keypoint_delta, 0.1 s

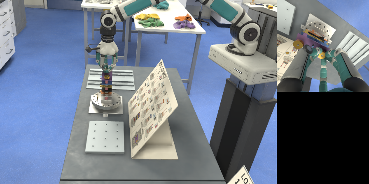R -111 600 1248, -1 100 1, 36 0 93, 19, tips 0 -16 145, 13 6 143, 8 14 145, -9 17 147, -12 -15 145. Base. Camera 793, 4 50 87, 100 -8 0

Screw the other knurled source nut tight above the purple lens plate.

R503501499505500516498500486t500518488i484497491m483480482r509467478l522523481 B500500500
